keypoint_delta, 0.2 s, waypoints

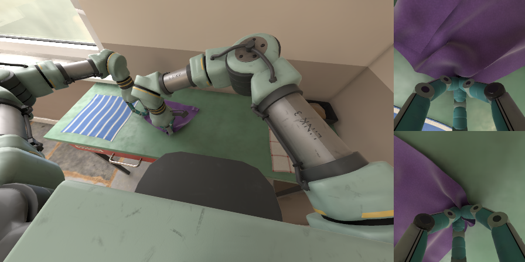R -124 487 340, 8 99 12, -55 14 -82, 0, tips 0 -6 147, 9 5 146, -6 2 147. L -253 489 438, 21 97 -12, 84 -24 -49, 0, tips 0 5 146, 4 -3 145, -6 -2 145. Base. Head 10 56. Camera 1243, 0 83 56, 100 0 0

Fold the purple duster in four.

R502502500522495535474506464t500530478i465480467m536480463 L500488500536490479464510521t500471479i467520468m534518468 B500500500
